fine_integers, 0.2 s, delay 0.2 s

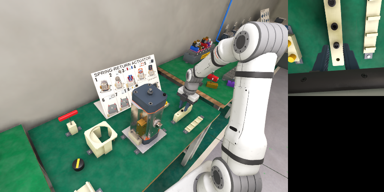R 458 -204 823, 1 0 -100, -98 -17 -1, 26. Base. Camera 59 390 1451, 61 -46 -65, -54 -84 8
45788,-20445,82292,-24021,20167,-56,2591,0,0,0

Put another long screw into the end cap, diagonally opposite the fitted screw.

45761,-20405,80532,-24019,20169,-49,2591,-2,1,0
